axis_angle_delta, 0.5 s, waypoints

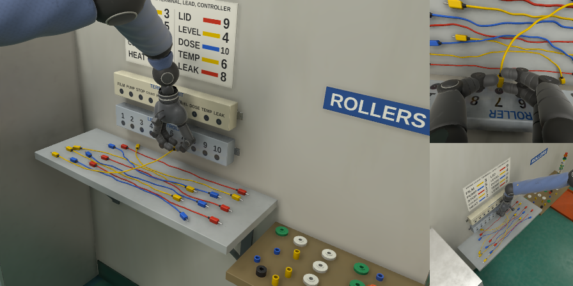R 957 -193 93, 17 4 -98, -19 98 1, 5, tips 0 -17 159, 15 8 161, -15 13 159. Base. Camera 162 -1105 697, 66 61 -43, 70 -72 5

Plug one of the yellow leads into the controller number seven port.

position: 1.1 0.2 -0.2; gripper: 0.0; thumb: 0.0 1.4 -0.9; index: 0.0 -1.1 -0.6; middle: 0.0 -0.8 -0.4
base: 0.0 0.0 0.0
